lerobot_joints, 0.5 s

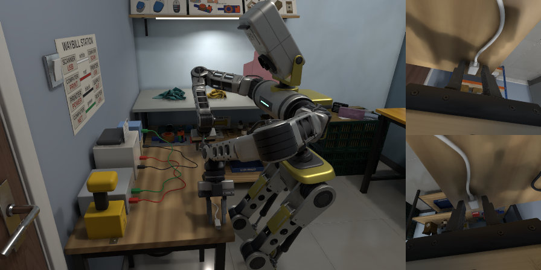R joints 101 37 -125 126 -100 92 0, 317 -239 18, -1 -50 -87, 100 -1 0, 32. L joints 103 44 -127 121 -106 90 -18, 365 283 16, 5 49 -87, -100 9 0, 32. Torso joints 326. Base. Camera 535 922 584, -18 -90 -39, -98 19 0
{"right_j1.pos": 101.2, "right_j2.pos": 36.8, "right_j3.pos": -125.0, "right_j4.pos": 126.5, "right_j5.pos": -99.8, "right_j6.pos": 92.1, "right_j7.pos": 0.0, "right_grip.pos": 29, "left_j1.pos": 102.8, "left_j2.pos": 44.2, "left_j3.pos": -126.9, "left_j4.pos": 120.7, "left_j5.pos": -106.3, "left_j6.pos": 89.7, "left_j7.pos": -17.7, "left_grip.pos": 29, "t1.pos": 325.6, "forward.pos": 0.0, "left.pos": 0.0, "turn_left.pos": 0.0}

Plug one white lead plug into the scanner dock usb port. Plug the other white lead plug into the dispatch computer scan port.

{"right_j1.pos": 101.2, "right_j2.pos": 36.8, "right_j3.pos": -124.9, "right_j4.pos": 126.5, "right_j5.pos": -99.8, "right_j6.pos": 92.1, "right_j7.pos": 0.0, "right_grip.pos": 0, "left_j1.pos": 102.8, "left_j2.pos": 44.1, "left_j3.pos": -126.9, "left_j4.pos": 120.6, "left_j5.pos": -106.3, "left_j6.pos": 89.7, "left_j7.pos": -17.7, "left_grip.pos": 0, "t1.pos": 325.5, "forward.pos": 0.1, "left.pos": 0.0, "turn_left.pos": 0.0}
